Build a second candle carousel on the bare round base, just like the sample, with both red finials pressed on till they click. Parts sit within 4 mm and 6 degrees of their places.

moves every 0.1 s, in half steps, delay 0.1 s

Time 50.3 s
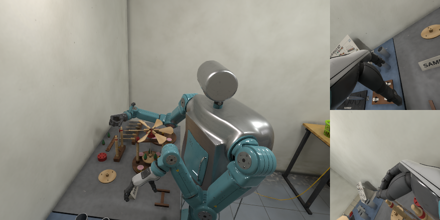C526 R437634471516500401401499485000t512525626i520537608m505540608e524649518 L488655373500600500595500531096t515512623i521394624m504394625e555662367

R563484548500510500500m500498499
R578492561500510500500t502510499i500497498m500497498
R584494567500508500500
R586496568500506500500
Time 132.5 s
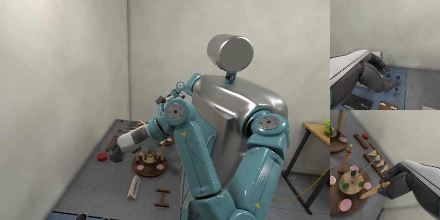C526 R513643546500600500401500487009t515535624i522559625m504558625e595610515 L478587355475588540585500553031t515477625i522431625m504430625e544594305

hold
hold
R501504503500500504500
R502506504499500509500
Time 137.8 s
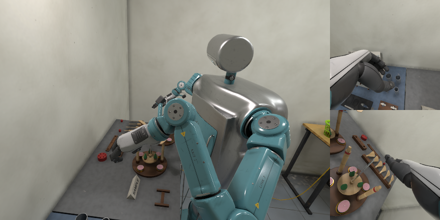C526 R513642546496600500401496487028t559601576i527640601m504648608e596610515 L478587355475588540585500553031t515477625i522431625m504430625e544594305

Rt480481515i502479514m501407456
Rt479484509m499448442
Rt486494501i501492504
Rt494496500i500493504
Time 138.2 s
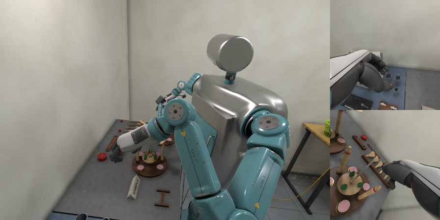C526 R513642546496600500401496487000t536582594i529616618m505540574e596610515 L478587355475588540585500553031t515477625i522431625m504430625e544594305

Rt499497501m500500494
R497500498m500501495
R477502492498496499500t500498501
R452504484498490499500
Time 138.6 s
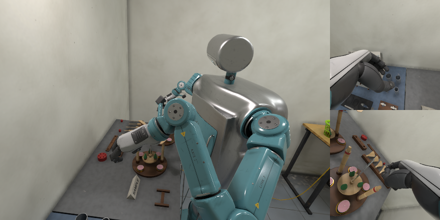C526 R513642546497600500401497487000t533579594i529610622m505540565e596610515 L478587355475588540585500553031t515477625i522431625m504430625e544594305

R426508476498486496500
R410510469496482495500
R405514464496482495500
R405518461498482496500
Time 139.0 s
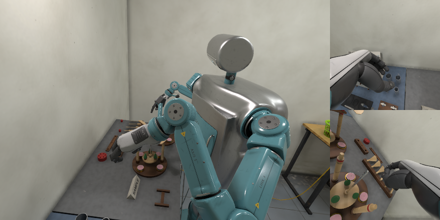C526 R496644540500600497403499475000t533578595i529610622m505540564e581612526 L478587355475588540585500553031t515477625i522431625m504430625e544594305

R404522459499482497500
R405524457499484497500
R408528456499484497500
R410530455501484498500
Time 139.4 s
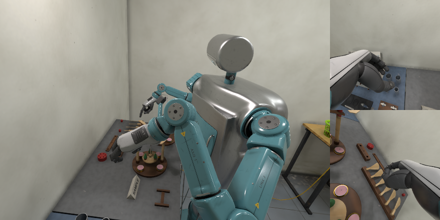C526 R478648532503600496406502465000t533578595i529610622m505540564e567612532 L478587355475588540585500553031t515477625i522431625m504430625e544594305

R410534455500484500500
R410538455498484499500
R412540456498486499500
R414542457499486502500e409510478
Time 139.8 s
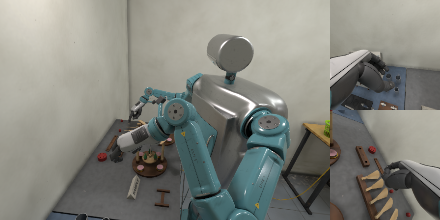C526 R459655522506600496412504454000t533578595i529610622m505540564e547612535 L478587355475588540585500553031t515477625i522431625m504430625e544594305

R415546456499486502500
R416550454496486502500
R424556452497486505500
R432562445498486508500
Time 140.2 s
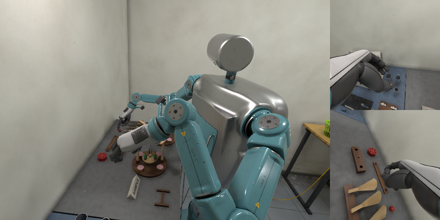C526 R441665514507600496417504445000t533578595i529610622m505540564e527614528 L478587355475588540585500553031t515477625i522431625m504430625e544594305

R447568440496488514500
R464572438497490517500
R482566443496492519500
R496554454497496517500
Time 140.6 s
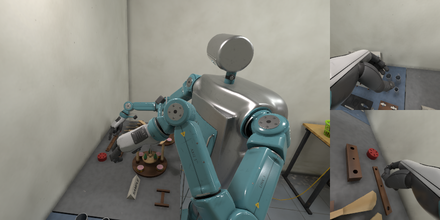C526 R429679502500600495422497437000t533578595i529610622m505540564e516619516 L478587355475588540585500553031t515477625i522431625m504430625e544594305

R501532475
R501510491500500504500
R499500497
hold
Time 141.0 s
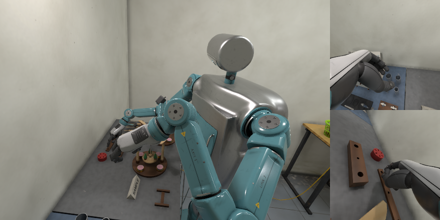C526 R428687496492599493424490436000t533578595i529610622m505540564e517623511 L478587355475588540585500553031t515477625i522431625m504430625e544594305

R500502500
R499512497
R499524497
R499526497500498500500
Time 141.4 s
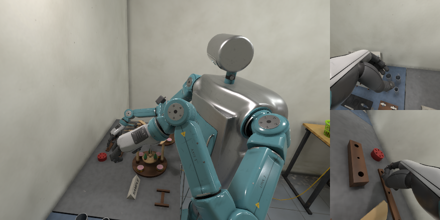C526 R428688495492599493424489436000t533578595i529610622m505540564e517623511 L478587355475588540585500553031t515477625i522431625m504430625e544594305

R501520498
R500510496
R500504493i500501499
R499502486500500500500
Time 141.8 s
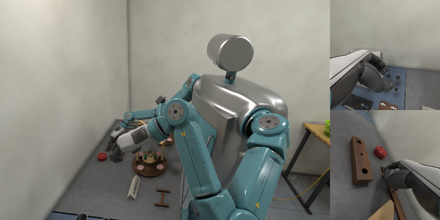C526 R428692495492599493424489435000t533578595i529610622m505540564e515624509 L478587355475588540585500553031t515477625i522431625m504430625e544594305

R498502480
R498502480i500499500
R498500480
R498500483i500498501
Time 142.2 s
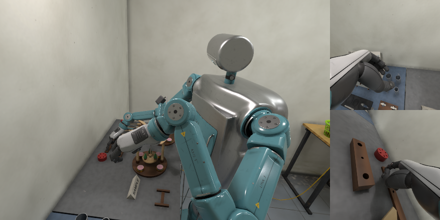C526 R428692491492599493424489436000t533578595i529611621m505540564e515624507 L478587355475588540585500553031t515477625i522431625m504430625e544594305

R500500488
R501496494
R501490498
R499476502
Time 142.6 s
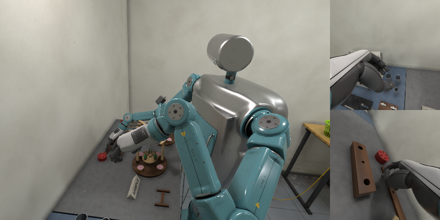C526 R428692489492599493424489435000t533578595i529609621m505540564e516625507 L478587355475588540585500553031t515477625i522431625m504430625e544594305

R499466502i500501500
R500464500
R500466500
R500478500
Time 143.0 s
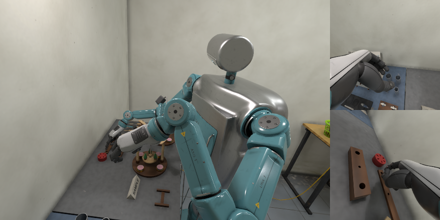C526 R428685489492599493424489436000t533578595i529610621m505540564e517624510 L478587355475588540585500553031t515477625i522431625m504430625e544594305

R500492500
hold
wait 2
Rt500494508i498499501m501500501
Rt497472524i493498501m501501503
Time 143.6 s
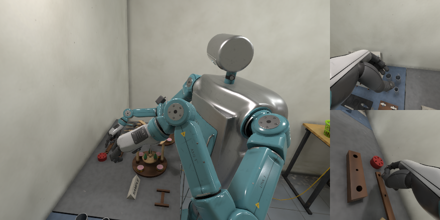C526 R428683489492599493424489435000t533578595i529610622m505540564e518624511 L478587355475588540585500553031t515477625i522431625m504430625e544594305

Rt491443531i491496502m501501505
Rt487429521i491496502m500502508
Rt486439505i493497501m500502507
Rt490462496m500502505
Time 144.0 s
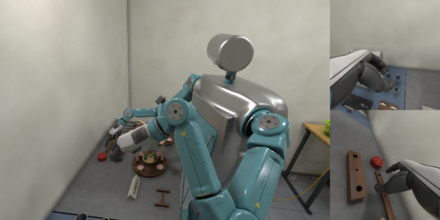C526 R428683489492599493424489435034t525526627i519607623m506541569e518624511 L478587355475588540585500553031t515477625i522431625m504430625e544594305

Rm500502502
hold
hold
hold
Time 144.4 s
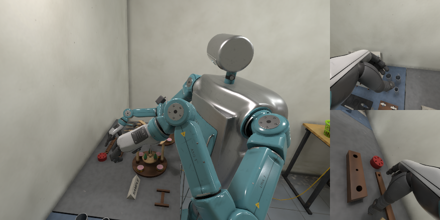C526 R428683489492599493424489435072t515488623i515606624m506544574e518624511 L478587355475588540585500553031t515477625i522431625m504430625e544594305

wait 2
R497500501498504499500t500505502i500495502
R496500502498508496500t500511502i500488502
R493500505495512493500t500511501i500484499
R493500505493514492500t500511500i500488496
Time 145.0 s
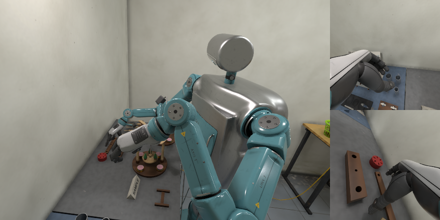C526 R427683489493599492422490439061t515494624i515596626m506544574e517624510 L478587355475588540585500553031t515477625i522431625m504430625e544594305

R491500504493518492500i500490489
R490502506492520491500i501489484
R489504507490522490500t500501497i501490487
R487504506490524490500t500506492i501491493
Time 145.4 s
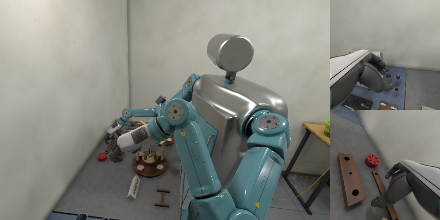C526 R426683490498599487415492449043t515504625i516580614m506544574e515623509 L478587355475588540585500553031t515477625i522431625m504430625e544594305

R489506507491524492500t501511484i500498498
R489506507491524492500t500510484i500497500
R489508507491526492500t500509489
R489510507491526492500t499500501i500498500
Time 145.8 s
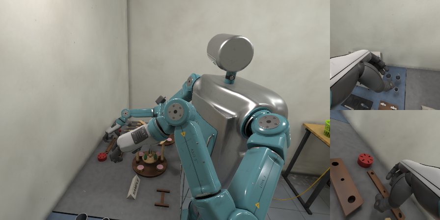C526 R423684491502598480406495465029t516515610i517573607m506544574e513623507 L478587355475588540585500553031t515477625i522431625m504430625e544594305

R491514508490526494500t500508499i501490497m500500498
R491514511489526496500t501505499i500499500m501500500
R491512511490528497500t501505498i501495499m500500499
R492512509490528497500t500500499i499505502m500500501
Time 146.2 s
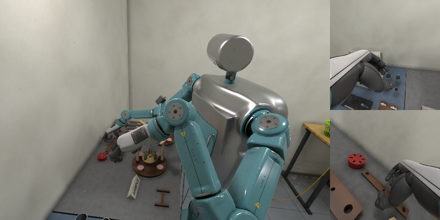C526 R421687493502595470401498487018t516522607i517568607m506544573e512624505 L478587355475588540585500553031t515477625i522431625m504430625e544594305

R496512507490524497500t500499499i499504501
R499508506492520498500
R499506506494518499500
R500504504496514500500
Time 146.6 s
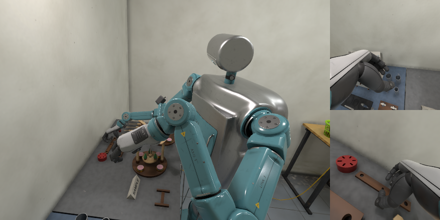C526 R420688494499593464400500503021t516522606i517571608m506544574e513625504 L478587355475588540585500553031t515477625i522431625m504430625e544594305

R501504503497508501500
R500502500
hold
hold
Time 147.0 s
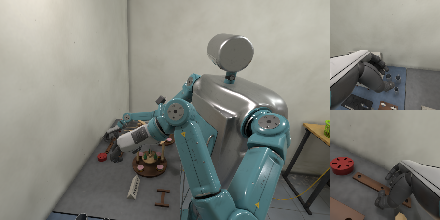C526 R420689495496593462400500510021t517522606i517572608m506544574e514626503 L478587355475588540585500553031t515477625i522431625m504430625e544594305

R499512497501500498500
R499524495
R500528496
R500526500
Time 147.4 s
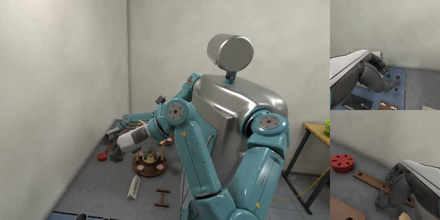C526 R420693494497593463400501510021t517522606i517572608m506544574e513626502 L478587355475588540585500553031t515477625i522431625m504430625e544594305

hold
R500506500
hold
Rt500501501
Rt500502501i500498501
Rt500505501i500495501
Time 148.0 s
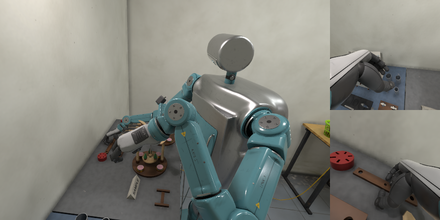C526 R420695494497593463400500510021t517522606i517571607m506544574e511625501 L479587355475588540585500553031t515477625i522431625m504430625e544594305

hold
Rt500504500i501495500
Ri501495500
Rt500502500i501495500
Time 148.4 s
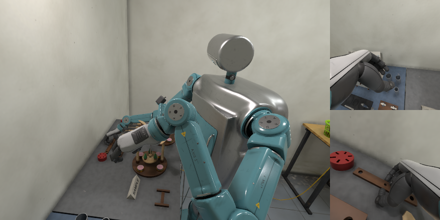C526 R420695494497593463400500510014t518526606i518565608m506544574e511625501 L479587355475588540585500553031t515477625i522431625m504430625e544594305

Rt500503500i500495500
Rt499500500i500499500
Rt499502499i500498498m500500499
Rt500503499m500500497
R502500501i501496499
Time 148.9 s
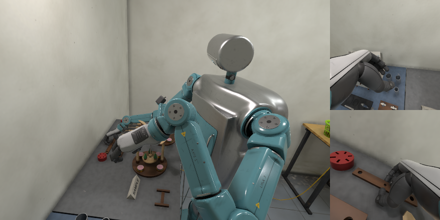C526 R420695494497593463400500510011t518527606i518563607m506544573e511625501 L479587355475588540585500553031t515477625i522431625m504430625e544594305

R500482500501500498500m500500497
R502458501502500497500m500500497
R510430503506500494500t499500499i500497498m500500497
R521412503507500492500m500500497
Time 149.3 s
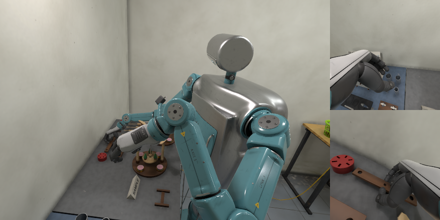C526 R421686494499594465401502510011t518528606i518563608m506544569e515626505 L478587355475588540585500553031t515477625i522431625m504430625e544594305

R538408506505502491500t499501499i500496498
R554412510504502493500
R567422516504500498500t500502499m500500499e564504541
R578430517m500501498
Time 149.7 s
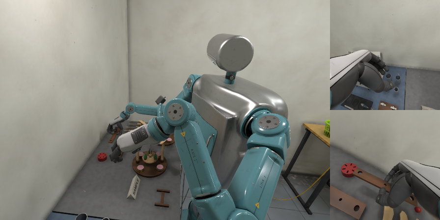C526 R429670496502595469401506511011t517528606i518563608m506544567e523626512 L478587355475588540585500553031t515477625i522431625m504430625e544594305

R586438519500500500500t500502499
R589442521499502502500
R590444524
R589444526499500502500
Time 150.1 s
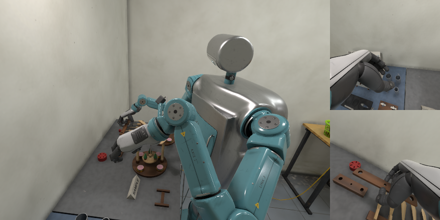C526 R450655501500595469401504513011t518528606i518563608m506545565e544625521 L478587355475588540585500553031t515477625i522431625m504430625e544594305

R587442529
R585440533497500501500
R580440537
R579440539496498500500
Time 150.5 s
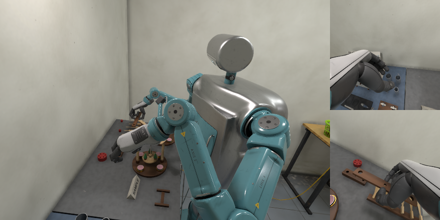C526 R468642508498595469401502513011t518528606i518563608m506545565e561621525 L478587355475588540585500553031t515477625i522431625m504430625e544594305

R582444542496498500500
R587452545496498500500
R591466546495500501500
R594478545495500501500e574490467
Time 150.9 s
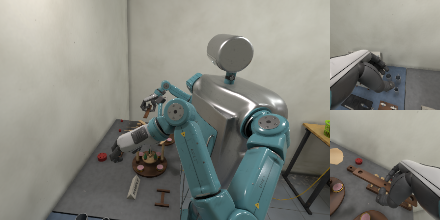C526 R486632517497594466401501513011t518528606i518563608m506545565e576617524 L478587355475588540585500553031t515477625i522431625m504430625e544594305

R598492542
R596502541496500502500
R586508535
R566510526497500501500
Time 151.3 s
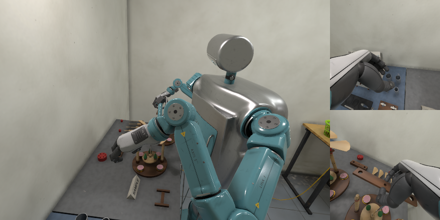C526 R506631525495593464401500513011t518528606i518563608m506545565e591615514 L478587355475588540585500553031t515477625i522431625m504430625e544594305

R536508514
Rt500500499i501497499m500499501
R501500503m500499502
hold
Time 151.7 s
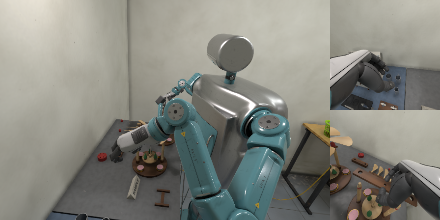C526 R510632527495593463401500513011t518528606i518563608m506544566e594614511 L478587355475588540585500553031t515477625i522431625m504430625e544594305

Rm500500502
R498502503498500499500
R495506504498500496500
R495508504
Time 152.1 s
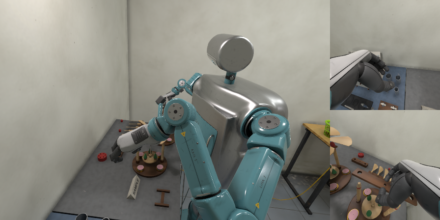C526 R510632528496592462401501513011t518527606i518563608m506544568e594614512 L478587355475588540585500553031t515477625i522431625m504430625e544594305

R499508502
R500510500
R500514500
R500512500
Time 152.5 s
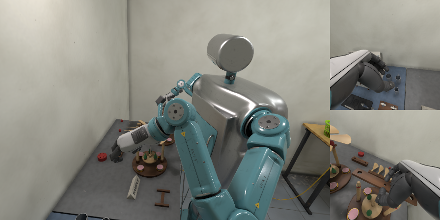C526 R510635528497592462401502513011t518527606i518563608m506544568e593614512 L478587355475588540585500553031t515477625i522431625m504430625e544594305

hold
hold
hold
R499514497500502500500
R500530496500504500500
